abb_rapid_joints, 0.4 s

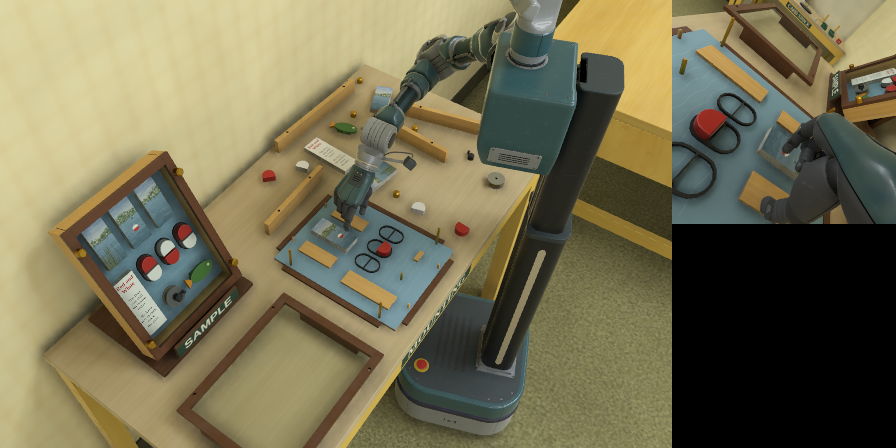R joints 39 36 -79 115 42 -44 4, 365 77 49, 4 11 -99, 30 95 11, 37, tips 15 11 124, 15 82 125, 6 43 74, -10 40 66, -22 40 59. Torso joints 777. Base. Camera 133 1117 1326, 17 -61 -77, -97 -26 0
MoveAbsJ [39.2,36.3,-79.0,114.7,42.2,-44.5,3.8], vmax, fine, tool0;
g_MoveTo 36.9;
Set_thumb [15.3,11.0,124.3];
Set_index [14.9,82.4,125.5];
Set_middle [6.3,43.3,73.8];
Set_ring [-9.7,40.1,66.0];
Set_little [-21.7,39.5,59.3];
Set_torso [776.7];
Set_base [0.0,0.0,0.0];

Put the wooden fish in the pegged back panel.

MoveAbsJ [47.6,46.8,-76.8,120.6,59.3,-46.2,-5.2], vmax, fine, tool0;
g_MoveTo 34.5;
Set_thumb [15.4,12.2,124.1];
Set_index [15.2,80.8,125.2];
Set_middle [6.3,43.3,74.6];
Set_ring [-9.7,40.2,65.9];
Set_little [-21.5,39.5,59.8];
